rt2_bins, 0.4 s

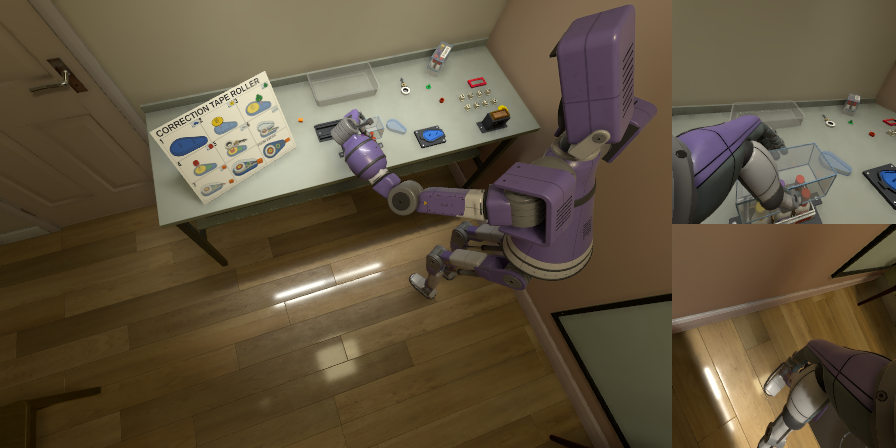R 76 -242 410, 48 19 -86, -87 -1 -49, 96, tips 15 -12 123, 21 106 124, 4 106 125, -13 107 122. L 628 167 947, -25 -56 -79, -92 40 0, 54, tips 15 -11 124, 21 -80 125, 4 -80 125, -13 -80 122. Base. Camera 142 814 1917, 25 -28 -93, -66 -75 5

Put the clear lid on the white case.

0 128 128 128 128 128 128 0 128 128 128 128 128 128 128 128 128 128 128 128 128 127 110 128 128 126 149 128 128 128 128 128 128 128 128 128 128 128 128 128 128 128
